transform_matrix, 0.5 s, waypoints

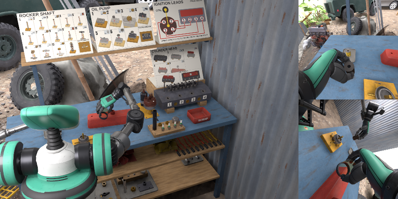R 622 -204 154, 29 27 -92, -47 88 10, 49, tips 16 13 124, 21 77 126, 4 77 125, -13 71 122, -28 73 109. L 512 85 153, 33 -39 -86, -77 -63 0, 30, tips 15 -23 124, 22 -67 125, 4 -68 125, -12 -62 122, -28 -65 109. Base. Camera -976 -265 1186, 85 -13 -51, -15 -99 0
right matrix: -0.831 -0.472 0.294 0.622 -0.403 0.875 0.268 -0.204 -0.384 0.104 -0.917 0.154; gripper: 0.049; thumb: 0.016 0.013 0.124; index: 0.021 0.077 0.126; middle: 0.004 0.077 0.125; ring: -0.013 0.071 0.122; little: -0.028 0.073 0.109
left matrix: 0.544 -0.773 0.326 0.512 -0.664 -0.635 -0.395 0.085 0.512 -0.002 -0.859 0.153; gripper: 0.030; thumb: 0.015 -0.023 0.124; index: 0.022 -0.067 0.125; middle: 0.004 -0.068 0.125; ring: -0.012 -0.062 0.122; little: -0.028 -0.065 0.109
base: 0.000 0.000 0.000

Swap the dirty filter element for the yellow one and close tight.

right matrix: -0.831 -0.472 0.294 0.622 -0.403 0.875 0.268 -0.204 -0.384 0.104 -0.918 0.153; gripper: 0.033; thumb: 0.016 0.027 0.123; index: 0.020 0.071 0.125; middle: 0.005 0.071 0.124
left matrix: 0.684 -0.605 0.408 0.528 -0.522 -0.796 -0.306 0.199 0.510 -0.003 -0.860 0.120; gripper: 0.015; thumb: 0.016 -0.032 0.122; index: 0.021 -0.061 0.124; middle: 0.004 -0.065 0.125
